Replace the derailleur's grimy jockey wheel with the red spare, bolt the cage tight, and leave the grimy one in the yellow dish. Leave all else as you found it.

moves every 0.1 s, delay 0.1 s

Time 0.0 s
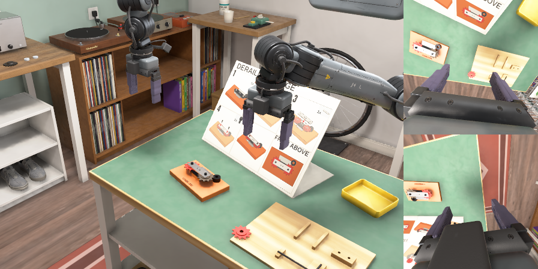C529 R456624532500600500424500565094e481526594 L541621461500600500576500435094e625597471

hold
R500498500 L500498500
R500492500e500492500 L500493500e500492500
R500485500e500484500 L500485500e500484500
R499480499e500480500 L499479500e500480500
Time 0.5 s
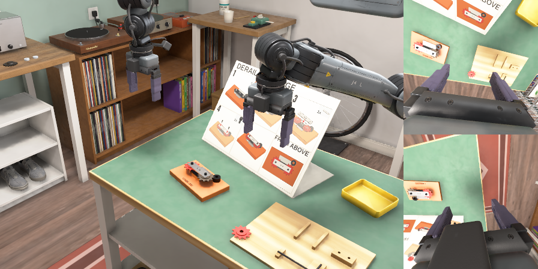C529 R456620532500600500424500565094e481522594 L541617461500600500576500435094e625593471

R500475500e500479501 L500475500e499479499
R501475500e500478501 L500475500e499479499
R500479500e500479500 L500479500e500480500
R500480500e500481500 L500480500e500480500
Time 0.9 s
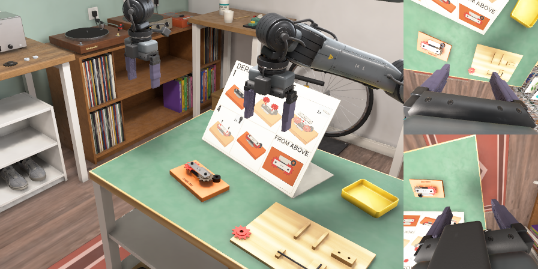C529 R456611532500600500424500565094e481515594 L540608461500600500576500435094e625586471

R500480500e500480500 L500480500e500480500
R500480500e500480500 L500480500e500480500
R500480500e500480500 L500481500e500480500
R500481500e500480500 L500481500e500480500
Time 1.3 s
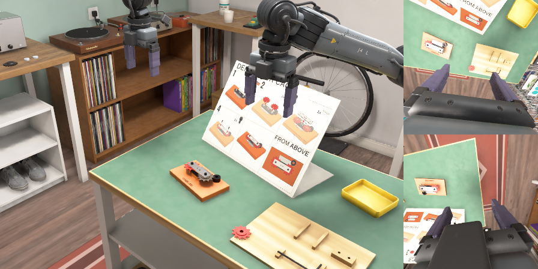C529 R456602532500600500424500565094e481506594 L540599461500600500576500435094e625577471

R500481500e500480500 L500481500e500480500
R500484500e500481499 L500484500e501481501
R500490500e500485498 L500490500e502484501
R500497500
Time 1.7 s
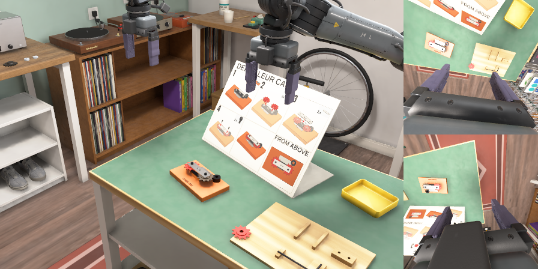C529 R456594532500600500424500565094e481497594 L540591461500600500576500435094e625568471

hold
hold
hold
hold
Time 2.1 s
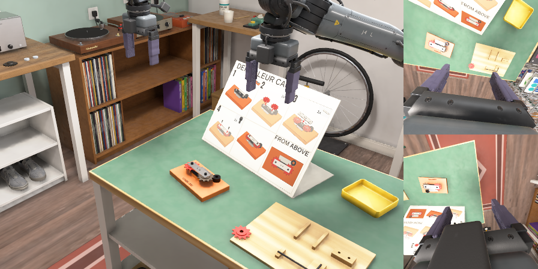C529 R456594532500600500424500565094e481495594 L540591461500600500576500435094e625566471

B502498497
B508491486
B516481470
B525471454
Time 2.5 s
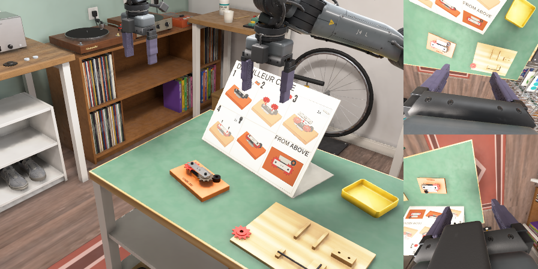C529 R454594536500600500426500567094e480495596 L536591463500600500574500433094e622566470

B531463443
B533459438
B533460439
B530465445
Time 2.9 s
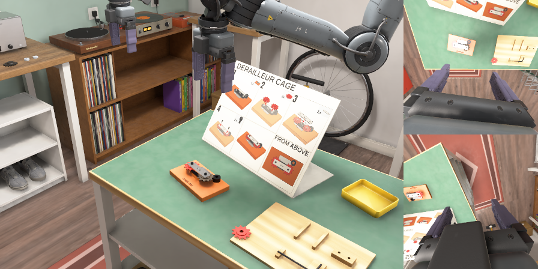C529 R435594566500600500439500579094e474495618 L503591479500600500561500421094e592566471

B524472456
B515482471
B506493488
hold
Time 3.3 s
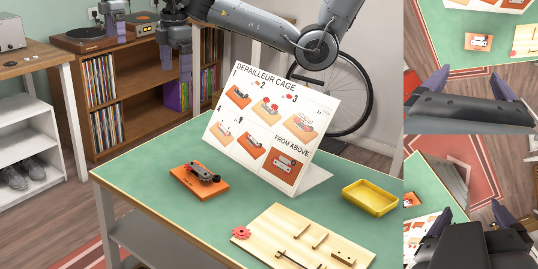C529 R426593587500600500449500586094e471495637 L483591493500600500551500414094e567566475

hold
hold
hold
hold
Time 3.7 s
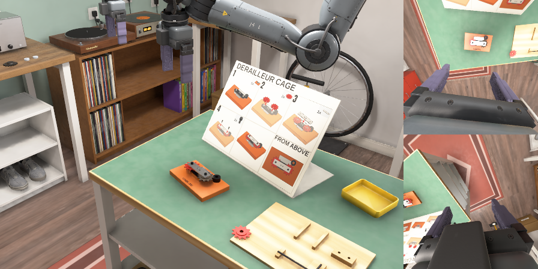C529 R427594586500600500448500586094e471495637 L484591492500600500552500414094e568566474

L503509499500503500476
L507520497500508500500
L512534494500516500500
L515545493500524500500
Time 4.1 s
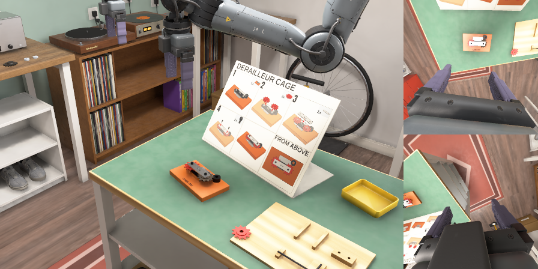C529 R427594586500600500448500586094e471495637 L487600491500600500540500408073e573568475

L517550493500536500500
L517551492500545500500
L517550492500550500500
L517549492500553501500
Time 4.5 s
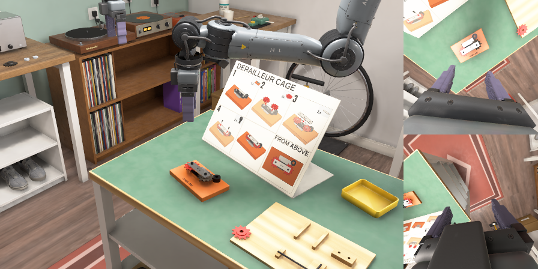C529 R427594586500600500448500586094e471495637 L494620488500600500485500401070e582570477

L516546493500553501500
L514542493500553500500
L512536494500554500500
L510531495500554500500
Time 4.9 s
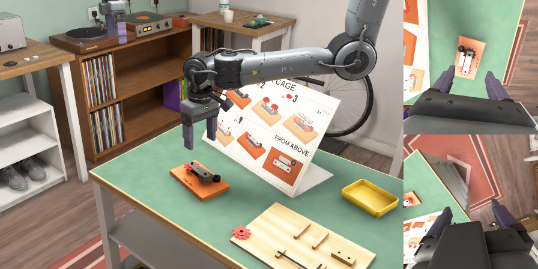C529 R427594586500600500448500586094e471495637 L501640485500600500417500444070e588571473

L508522496500554500500
L504513497501554500500
L501506499501554500500
L500502500500554500500
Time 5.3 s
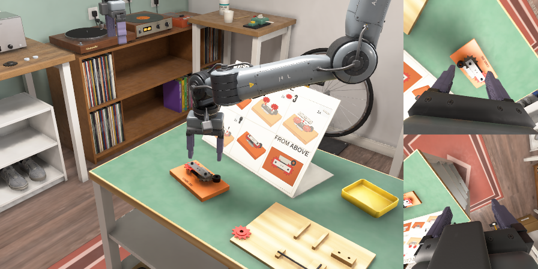C529 R427594586500600500448500586094e471495637 L504649483500600500403500526070e584570463

L500500500500554500500
L500499500500554499500
L500499499500554499500e479489480
L499500500501554500500
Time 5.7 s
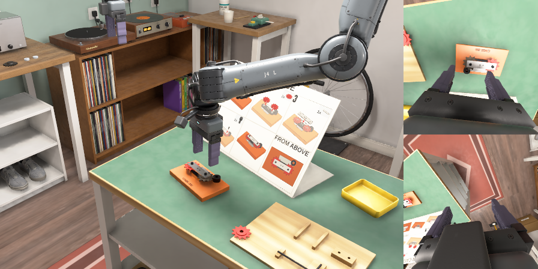C529 R427594586500600500448500586094e471495637 L504649483500600499456501590070e575566453

L500500500501553500500
L500500500500549500500
L500500500500538500500e487491491
L500500500500525499500
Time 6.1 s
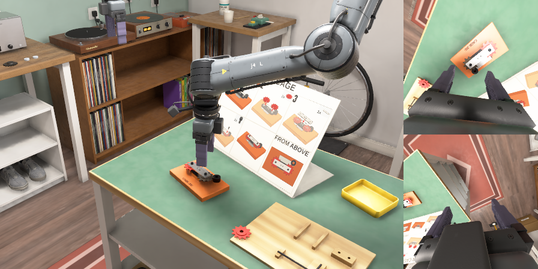C529 R427594586500600500448500586094e471495637 L504649483499600500531501595070e567560444

L500500500500512500500
hold
hold
hold
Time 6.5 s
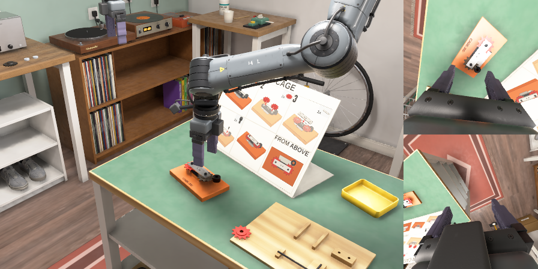C529 R427594586500600500448500586094e471495637 L504649483500600499547501588070e565558442

L499505501501500500460
L500512500501500500460
L500519500500500500460
L501524500
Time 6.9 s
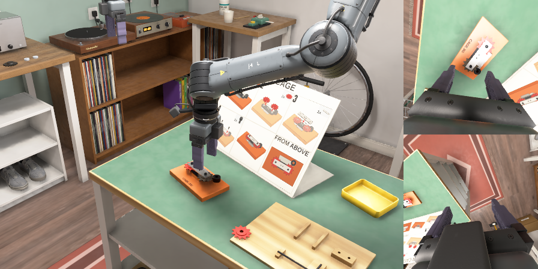C529 R427594586500600500448500586094e471495637 L504652483500600500547500589070e565558443

L500522500
L500516500500500500460
L500510500500500500470
L500505500
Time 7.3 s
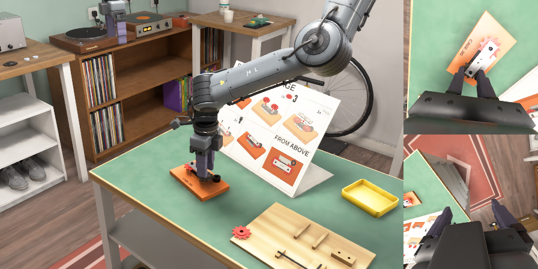C529 R427594586500600500448500586094e471495637 L504661483500600500547500588030e563559446

L500502500
hold
hold
L500500500500500500484
hold
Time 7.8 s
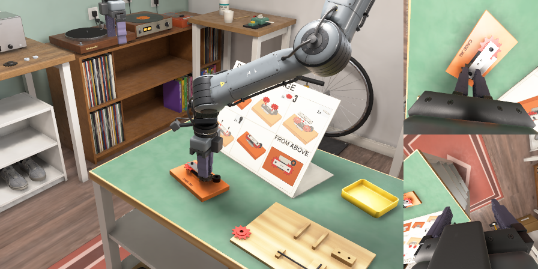C529 R427594586500600500448500586094e471495637 L504662483500600500547500589009e562559446

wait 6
L501500500
hold
hold
L501500500500485500500
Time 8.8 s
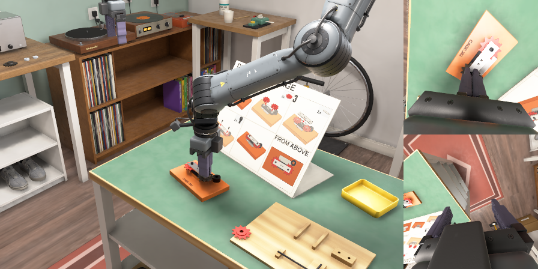C529 R427594586500600500448500586094e471495637 L504662483500600500546500589006e563559446

L501500500500469500500
L501500501500456500500e519512512
L501500501500447500500
L501500501501443500500
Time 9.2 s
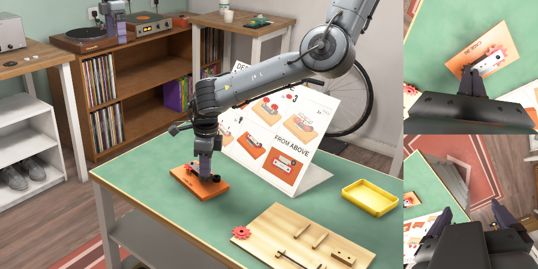C529 R427594586500600500448500586094e471495637 L504662483500600500495500600006e570563451

L501500501501442499500
L501500502501441499500e523512525
L501500502500442500500
L501500502500442500500
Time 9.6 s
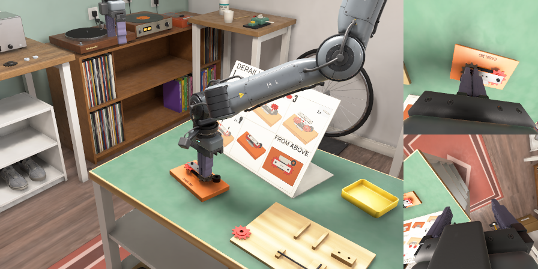C529 R427594586500600500448500586094e471495637 L504662483500600500427500568006e577567457

L500500502501442500500
L500500502501442500500
L500500502501441500500
L500500502501441500500
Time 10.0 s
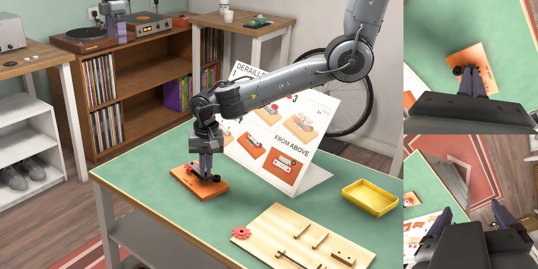C529 R427594586500600500448500586094e471495637 L504662483500600499401500486006e584570467

L499500502501442500500
L499500502501442500500
L499500502501442500500
L499500502501442500500e496498529
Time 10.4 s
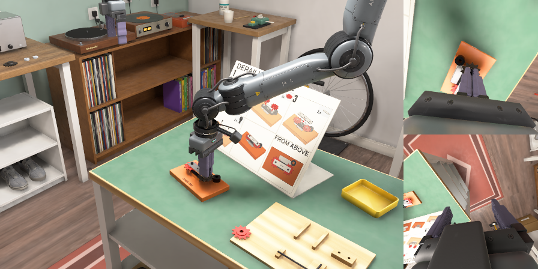C529 R427594586500600500448500586094e471495637 L504662483500600500450500414006e587571477

L499500501500441500500
L499500501500441500500e494497520
L499500501500442501500e498498508
L499500501500442501500e500499501
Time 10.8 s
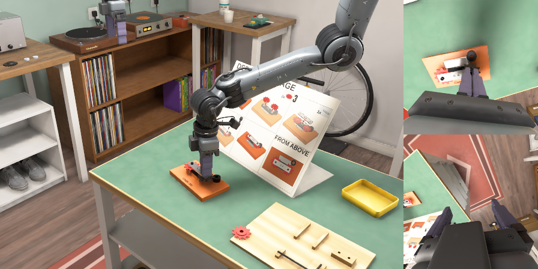C529 R427594586500600500448500586094e471495637 L504662483501600500536500407006e585570488

L499500500500442500500e500500499
L499500500500442500500e499500501
L499500500500442500500e500500502
L500500500500442500500e500500500
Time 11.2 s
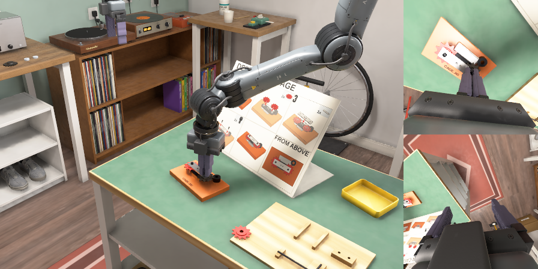C529 R427594586500600500448500586094e471495637 L504662483500600500595500470006e584569488

L500500500500444500510e501500499
L500500500500453500508e501500498
L500500500500466500500e501501498
L500500500500494500500
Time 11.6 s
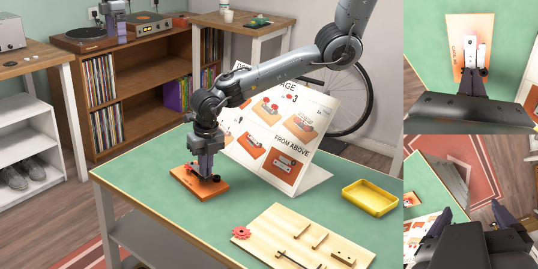C529 R427594586500600500448500586094e471495637 L504662483500600500587500549006e585569488

L500500500500523500500
L500500499500542500500
L500500499500553500500
L500500500500557500500
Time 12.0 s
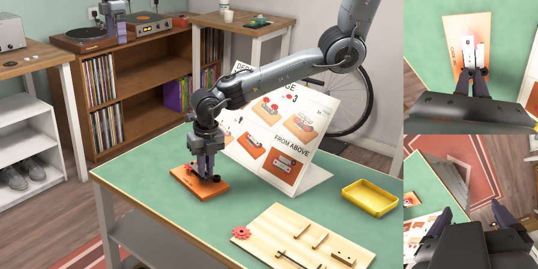C529 R427594586500600500448500586094e471495637 L504662483500600500596500528014e586570483

L500500500501558500500
L500500500501558500500
L500500500501557501500
L500500500501557500500
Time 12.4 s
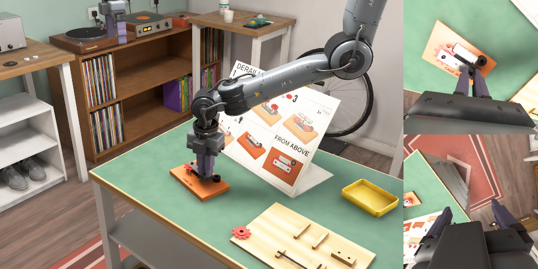C529 R427594586500600500448500586094e471495637 L504662483500600500581500442014e586571473

L500500500500557500500e487496475
L499500500500557500500
L500500499501557500500
L500500501501557500500
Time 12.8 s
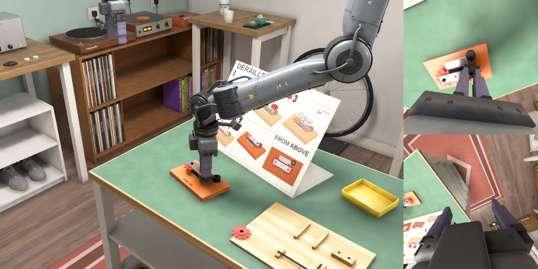C529 R427594586500600500448500586094e471495637 L504662483500600499506499400014e581569462

L500500501500557500500
L499500500500557500500
L499499499500557499500
L500500499500557499500
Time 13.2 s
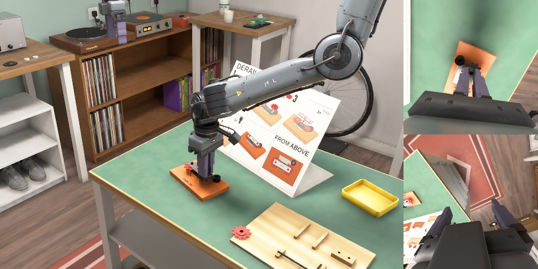C529 R427594586500600500448500586094e471495637 L504662484499600500426499433014e573565453

L500500501501557500500
L500500500501557500500
L500500499500557500500
L500500500500557500500
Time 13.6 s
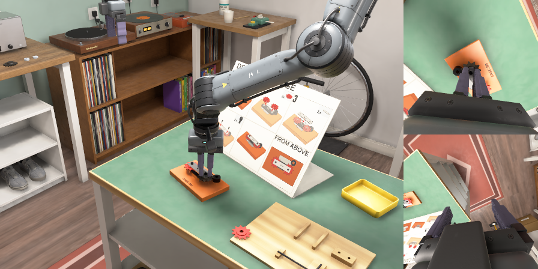C529 R427594586500600500448500586094e471495637 L504662483500600500401500516014e563559446

L500499501500557500486
L500499501500557500500
L499500501500555500500
L499500500500547500500
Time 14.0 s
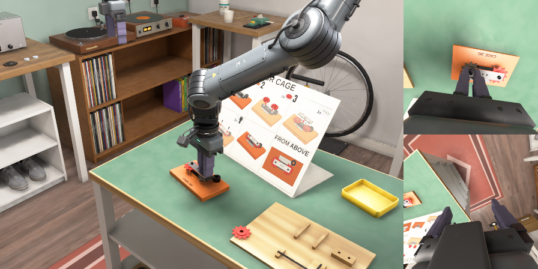C529 R427594586500600500448500586094e471495637 L504662483500600500451500587010e553552442

L499500500500533500500
L499500500500505500500
L499500501500477500500
L499500501500457500500
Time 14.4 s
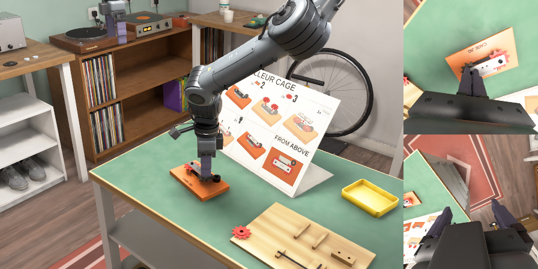C529 R427594586500600500448500586094e471495637 L504662483500600500494500600007e548548442

L499500501500446500500
L499500501500442500500
L499500501500442500500
L499500500500442500500
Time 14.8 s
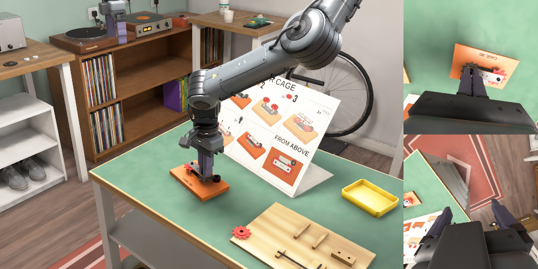C529 R427594586500600500448500586094e471495637 L504662483500600500426500568007e556554443

L499500500500442500500
L499500500500443501500
L500500500500443501500
L500500500500443500500
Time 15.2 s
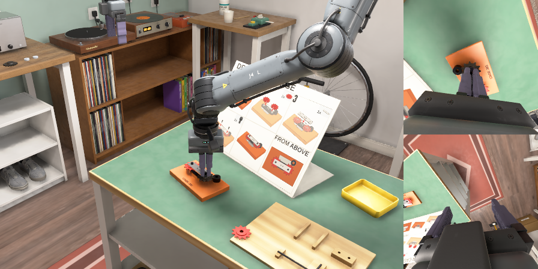C529 R427594586500600500448500586094e471495637 L504662483500600500401500485007e566561448

L500500500501443500500
L500500500501442500500
L500500501500442499500
L500500501500443499500
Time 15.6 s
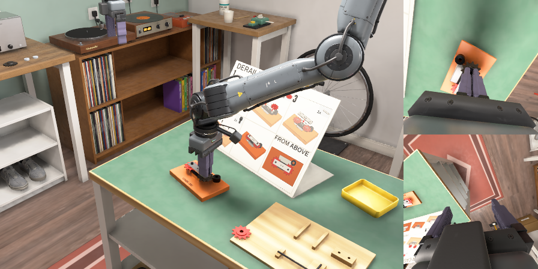C529 R427594586500600500448500586094e471495637 L504662483500600500460500408007e578568459

L500500501500443500500
L500500501500443500500
L500500501501443500500
L500500501501443500500
